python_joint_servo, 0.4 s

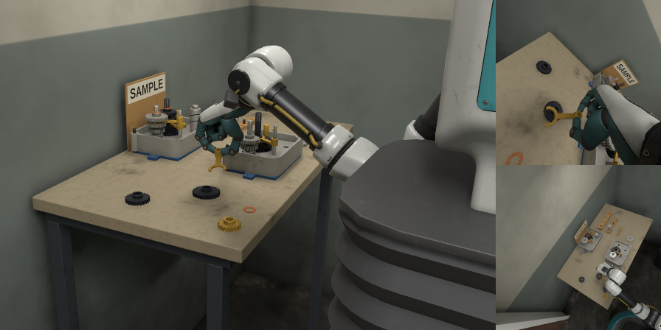R joints 20 0 103 -7 -82 -4, 529 -258 883, 2 -15 -99, 100 0 2, 4, tips 18 33 106, 18 59 108, 6 44 63, -10 42 56, -22 42 51. Torso joints 359. Base. Camera -8 624 1261, 44 -82 -36, -88 -48 4
arm.servo_j([0.341, -0.003, 1.792, -0.126, -1.433, -0.075])
arm.gripper.move(0.004)
arm.move_thumb(0.018, 0.033, 0.106)
arm.move_index(0.018, 0.059, 0.108)
arm.move_middle(0.006, 0.044, 0.063)
arm.move_ring(-0.010, 0.042, 0.056)
arm.move_little(-0.022, 0.042, 0.051)
torso.move(0.359)
base.move(0.000, 0.000, 0.000)

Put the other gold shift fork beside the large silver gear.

arm.servo_j([0.349, 0.001, 1.774, -0.346, -1.454, 0.172])
arm.gripper.move(0.000)
arm.move_thumb(0.019, 0.051, 0.096)
arm.move_index(0.022, 0.042, 0.096)
arm.move_middle(0.006, 0.045, 0.063)
arm.move_little(-0.022, 0.041, 0.051)
